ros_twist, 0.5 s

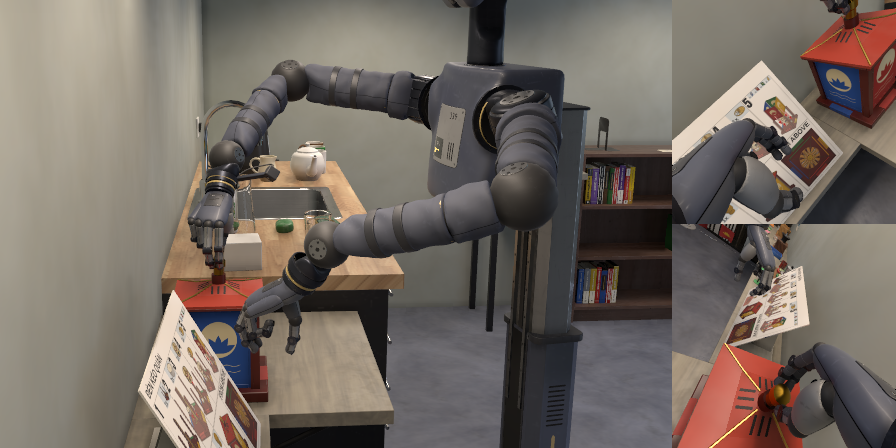R 571 -60 263, 3 7 -100, 42 91 8, 17, tips 8 30 123, 23 62 125, 6 63 124, -11 43 56, -22 42 51. L 521 251 203, -7 -12 -99, -87 50 0, 44, tips 15 -17 124, 23 -76 126, 6 -77 126, -10 -40 66, -22 -39 59. Base. Camera 771 1583 735, -25 -94 -23, -97 26 1

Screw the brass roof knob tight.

right_twist: {linear: {x: 0.000, y: 0.000, z: 0.000}, angular: {x: 0.00, y: 0.00, z: 0.00}}
right_gripper: {position: 0.003}
right_thumb: {thumb_x: 0.000, thumb_y: 0.000, thumb_z: 0.000}
right_index: {index_x: 0.000, index_y: 0.000, index_z: 0.000}
right_middle: {middle_x: 0.000, middle_y: 0.000, middle_z: 0.000}
right_ring: {ring_x: 0.000, ring_y: 0.000, ring_z: 0.000}
right_little: {little_x: 0.000, little_y: 0.000, little_z: 0.000}
left_twist: {linear: {x: 0.000, y: 0.000, z: 0.000}, angular: {x: 0.00, y: 0.00, z: 0.00}}
left_gripper: {position: 0.044}
left_thumb: {thumb_x: 0.000, thumb_y: 0.000, thumb_z: 0.000}
left_index: {index_x: 0.000, index_y: 0.000, index_z: 0.000}
left_middle: {middle_x: 0.000, middle_y: 0.000, middle_z: 0.000}
left_ring: {ring_x: 0.000, ring_y: 0.000, ring_z: 0.000}
left_little: {little_x: 0.000, little_y: 0.000, little_z: 0.000}
cmd_vel: {linear: {x: 0.000, y: 0.000}, angular: {z: 0.000}}
